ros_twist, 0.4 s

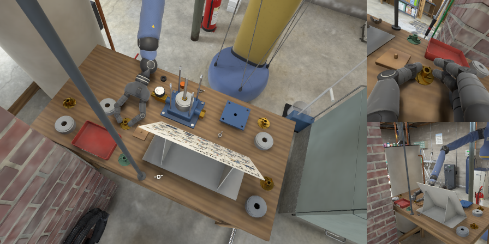R 1160 -206 33, 90 16 -41, 30 -90 30, 25, tips 0 -25 176, 15 23 178, -15 23 178. Base. Camera 1378 186 900, -37 -19 -91, -55 83 6

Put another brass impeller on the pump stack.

twist: {linear: {x: 0.000, y: 0.000, z: 0.003}, angular: {x: 0.00, y: 0.00, z: 0.00}}
gripper: {position: 0.026}
thumb: {thumb_x: 0.000, thumb_y: 0.003, thumb_z: 0.000}
index: {index_x: 0.000, index_y: 0.000, index_z: 0.000}
middle: {middle_x: 0.000, middle_y: 0.000, middle_z: 0.000}
cmd_vel: {linear: {x: 0.000, y: 0.000}, angular: {z: 0.000}}
